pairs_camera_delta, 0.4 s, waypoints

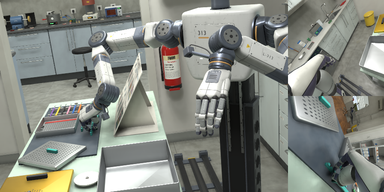R -231 143 1674, 8 68 73, -99 12 -1, 0, tips 15 38 124, 16 56 125, 6 44 70, -10 40 62, -21 39 55. L 172 68 1006, 11 95 30, 51 -31 80, 96, tips 15 12 123, 21 -106 124, 4 -106 125, -13 -107 122, -28 -104 102. Base. Camera 631, -11 -95 -30

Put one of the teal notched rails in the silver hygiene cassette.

R: position x=+0 y=-4 z=-1 thumb thumb_x=+1 thumb_y=+9 thumb_z=-3 index index_x=+2 index_y=-10 index_z=-4 middle middle_x=+0 middle_y=+0 middle_z=-2 ring ring_x=+0 ring_y=+0 ring_z=-2 little little_x=+0 little_y=-1 little_z=-1 | base forward=+0 left=+0 turn_left=+0.0
